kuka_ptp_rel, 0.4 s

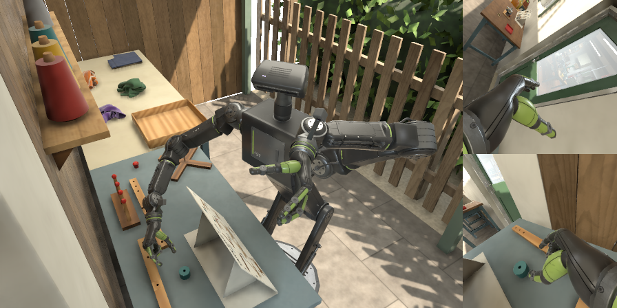R joints 47 42 -66 80 104 -26 12, 550 -88 76, -12 77 -63, 98 17 2, 37, tips 15 11 125, 15 82 125, 6 43 74, -10 40 66, -21 40 59. L joints 5 129 30 118 -112 63 0, 487 334 648, 97 -26 -2, -24 -91 33, 96, tips 15 12 123, 21 -106 124, 4 -106 125, -13 -107 122, -28 -104 102. Torso joints 455. Base. Camera 897 667 1151, -54 -59 -60, -72 69 -2

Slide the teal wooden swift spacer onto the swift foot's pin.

R: PTP_REL {A1 -0.49, A2 -9.50, A3 3.45, A4 -12.20, A5 5.28, A6 -9.23, A7 -14.73}
R: GRIP(37.0)
L: PTP_REL {A1 0.12, A2 -0.01, A3 0.02, A4 0.10, A5 0.05, A6 0.08, A7 0.01}
